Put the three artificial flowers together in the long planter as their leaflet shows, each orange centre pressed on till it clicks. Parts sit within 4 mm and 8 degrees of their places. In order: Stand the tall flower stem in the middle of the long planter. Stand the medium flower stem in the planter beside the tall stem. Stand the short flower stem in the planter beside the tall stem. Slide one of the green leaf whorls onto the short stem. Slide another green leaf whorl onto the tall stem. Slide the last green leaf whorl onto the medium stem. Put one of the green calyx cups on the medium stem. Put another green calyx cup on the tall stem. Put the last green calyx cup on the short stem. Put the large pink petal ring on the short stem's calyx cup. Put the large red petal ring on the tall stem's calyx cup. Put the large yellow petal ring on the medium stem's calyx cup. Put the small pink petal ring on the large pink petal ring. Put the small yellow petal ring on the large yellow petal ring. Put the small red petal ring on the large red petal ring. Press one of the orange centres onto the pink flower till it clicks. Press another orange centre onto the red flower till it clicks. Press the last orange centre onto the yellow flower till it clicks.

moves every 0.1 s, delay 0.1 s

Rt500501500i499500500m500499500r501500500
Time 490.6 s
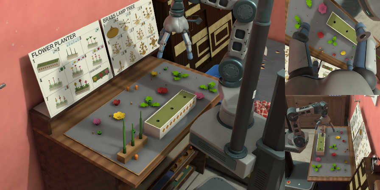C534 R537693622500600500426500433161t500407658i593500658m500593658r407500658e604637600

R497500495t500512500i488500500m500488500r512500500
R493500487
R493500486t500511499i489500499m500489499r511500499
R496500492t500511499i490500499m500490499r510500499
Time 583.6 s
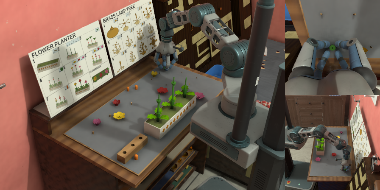C534 R535766707500600500401500484030t500476657i524500657m500524657r476500657e569667653

R500500500
hold
Rt500504500i495500500m500495500r504500500
hold
Rt500504500i495500500r504500500
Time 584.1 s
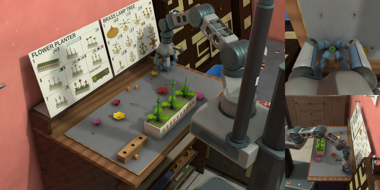C534 R535767707500600500401500484028t500477657i524500657m500524657r476500657e569667653

Rt500504500i495500500m500495500r505500500
Rt500504500i495500500m500495500
Rt500504500r505500500
Rt500501500i498500499m500498499r502500499
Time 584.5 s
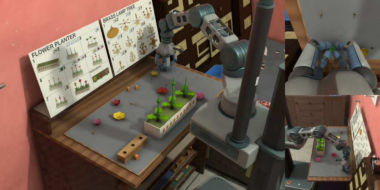C534 R535767707500600500401500484017t500482657i517500658m500518657r482500657e569667653

hold
R500499500t500500499
R500491499
R501482496
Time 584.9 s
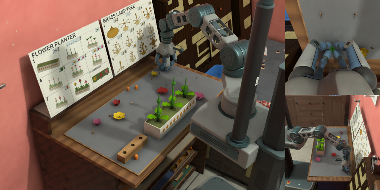C534 R535766707500600500401500484016t500482657i517500657m500517657r482500657e569667653

R503476487
R505474476
R507472466
R509472459
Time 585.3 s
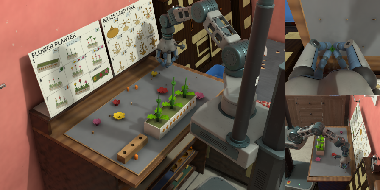C534 R536757701500600501401500484016t500482657i517500657m500517657r482500657e572658649

R509472455499500500500
R509472454
R510473454
R510474454
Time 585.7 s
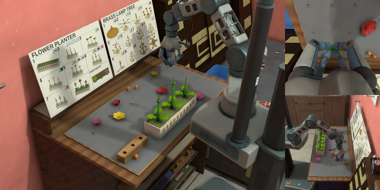C534 R539745683500600501401500484016t500482657i517500657m500517657r482500657e580643636

R510475453
R509476452
R510477452
R510479452
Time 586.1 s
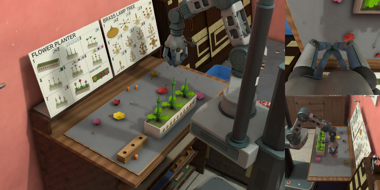C534 R543735663500600501401500484016t500482657i517500657m500517657r482500657e589632621

R510480451m500499500
R510480451
R510480450
R509482451m500499499
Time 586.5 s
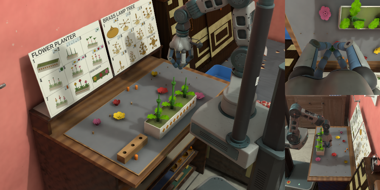C534 R548726642500600501401500484016t500482657i517500657m500517657r482500657e601625607

R509486453
R508490458
R506498470
R503505481
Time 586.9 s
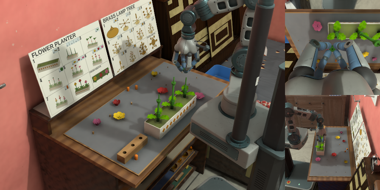C534 R552720623500600501401500484016t500482657i517500657m500517657r482500657e613624600

R501505491
hold
R500500500
hold
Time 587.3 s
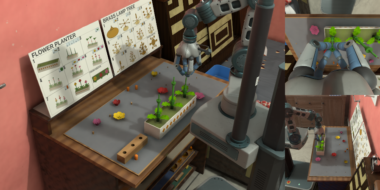C534 R553721618500600500401500484016t500482657i517500657m500517657r482500657e615624599

hold
R500503500
R500506500
R499506500
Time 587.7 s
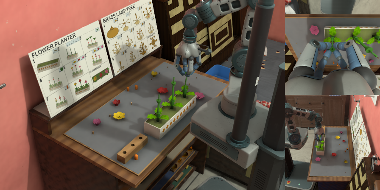C534 R553722618500600500401500484016t500482657i517500657m500517657r482500657e614624599

R500504500
R500504500
R500505500
R500504500
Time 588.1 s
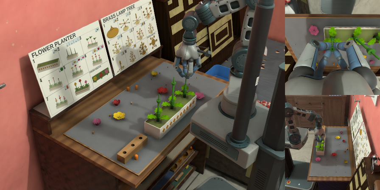C534 R553724618500600500401500484016t500482657i517500657m500517657r482500657e613624600

hold
hold
R500505500
R500511500
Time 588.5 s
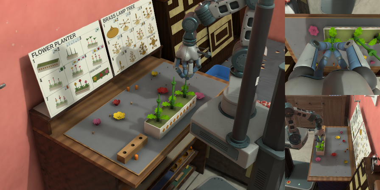C534 R553725618500600500401500484016t500482657i517500657m500517657r482500657e612624600

R500515500
R500515500
R500515500
R500513500
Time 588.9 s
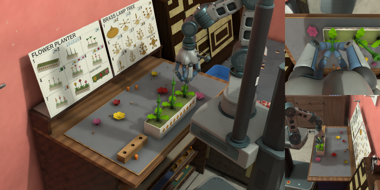C534 R553731618500600500401500484016t500482657i517500657m500517657r482500657e609624601

R501508499
hold
hold
hold
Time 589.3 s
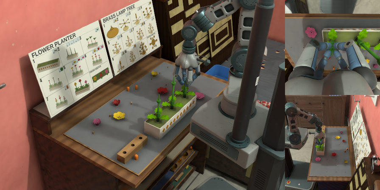C534 R553734617500600500401500484016t500482657i517500657m500517657r482500657e607624602

R499499501r501500500
Ri499500500m500499500
R500498500t500499500i501500500m500501500r499500500
R500496500t500496500i504500500m500504500r497500500
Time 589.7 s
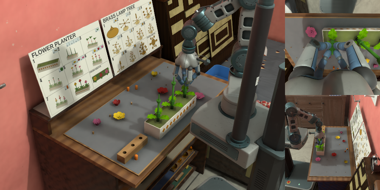C534 R552734618500600500401500484016t500482657i517500657m500517657r482500657e607624602

R500489500t500494500i506500500m500506500r494500500
R500481500t500484500i518500500m500516500r484500500
R501474501t500479500i524500500m500523500r477500500
R504471503500501500500t500481500m500520500r480500500
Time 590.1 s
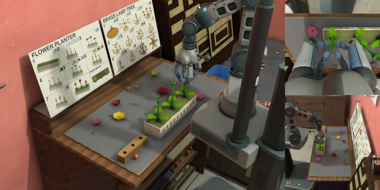C534 R553728618500600500401500484038t500471657i528500658m500527657r472500657e610624601

R510480509500502500500
R516492515500502500500i505500500
R521505521500503499500
R525515525500504499500
